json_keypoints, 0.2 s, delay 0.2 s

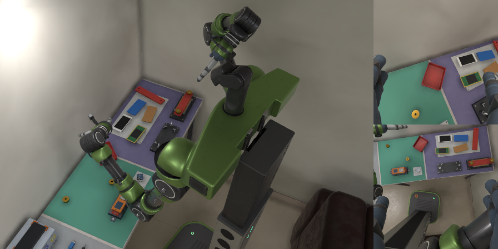R 259 -206 1520, 43 9 -90, 21 -98 0, 126, tips 0 -75 146, 12 74 147, -12 74 147. L 616 96 1152, 67 -27 -69, -23 -96 15, 126, tips 0 75 145, 12 -74 147, -12 -74 147. Base. Camera -265 756 2445, 34 -55 -76, -80 -59 7
{"right": {"points": [207.5, -217.6, 1627.9, 244.3, -134.9, 1520.4, 274.4, -277.9, 1520.1], "thumb": [0.0, -74.8, 145.6], "index": [11.5, 73.6, 146.7], "middle": [-11.5, 73.6, 146.7]}, "left": {"points": [535.6, 128.3, 1234.4, 599.6, 25.7, 1163.0, 633.2, 166.1, 1140.7], "thumb": [0.0, 75.2, 145.4], "index": [11.5, -74.1, 146.5], "middle": [-11.5, -74.1, 146.5]}, "base": [0.0, 0.0, 0.000]}

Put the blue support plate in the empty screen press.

{"right": {"points": [223.9, -224.4, 1626.9, 259.0, -134.9, 1529.2, 285.9, -263.1, 1511.0], "thumb": [0.0, -62.8, 145.6], "index": [11.5, 61.6, 146.8], "middle": [-11.5, 61.6, 146.8]}, "left": {"points": [525.5, 131.2, 1227.2, 590.5, 37.3, 1151.1, 629.9, 164.3, 1144.5], "thumb": [0.0, 63.2, 145.4], "index": [11.5, -62.1, 146.5], "middle": [-11.5, -62.1, 146.5]}}
